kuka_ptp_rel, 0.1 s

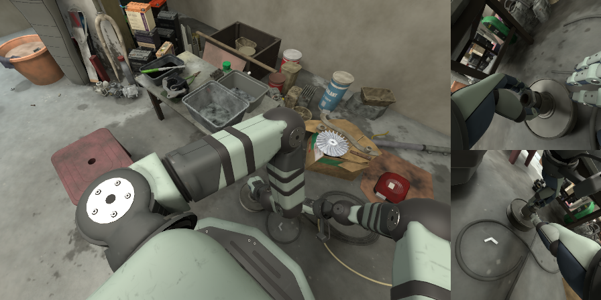R joints 92 -18 -10 75 -46 -3 -58, 433 8 67, -8 0 -100, 5 100 -1, 24, tips 47 87 63, 22 118 85, 4 129 85, -15 122 82. L joints 93 -12 27 101 63 14 83, 403 162 73, 1 0 -100, -51 -86 0, 30, tips 10 -17 104, 18 -60 106, 3 -59 105, -9 -37 46. Torso joints 85. Head 43 56. Camera 105 48 806, 41 38 -83, 68 -73 0

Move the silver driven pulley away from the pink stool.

R: PTP_REL {A1 0.15, A2 -0.30, A3 1.32, A4 0.61, A5 1.84, A6 -0.12, A7 -2.45}
R: GRIP(24.2)
L: PTP_REL {A1 -0.03, A2 -0.11, A3 -0.06, A4 0.04, A5 0.01, A6 0.13, A7 -0.07}
L: GRIP(42.1)
L: SET_thumb({thumb_x 1.0, thumb_y 4.0, thumb_z 0.1})
L: SET_index({index_x 0.3, index_y -3.5, index_z 0.0})
L: SET_middle({middle_x 0.5, middle_y -5.1, middle_z -0.5})
L: SET_ring({ring_x 0.0, ring_y 0.5, ring_z 2.0})
